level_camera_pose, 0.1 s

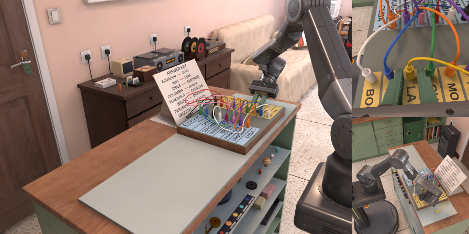R 304 494 1105, -48 62 -62, -79 0 61, 19. Base. Camera 562, -2 43 90, 100 4 0
R576623526452562438421500561019 B500500500

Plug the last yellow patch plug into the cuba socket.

R576623527452562438421500561027
